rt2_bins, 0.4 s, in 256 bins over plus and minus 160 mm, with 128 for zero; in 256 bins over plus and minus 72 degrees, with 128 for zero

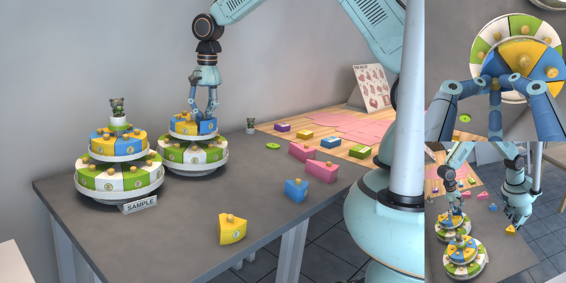R 487 173 195, 0 -1 -100, 99 -11 0, 11, tips 0 -14 146, 12 7 145, -12 7 146. Base. Camera -232 819 455, 68 -65 -34, -67 -74 5

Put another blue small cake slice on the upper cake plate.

0 130 129 118 128 128 125 255 128 122 131 135 131 133 121 133 133 128 128 128
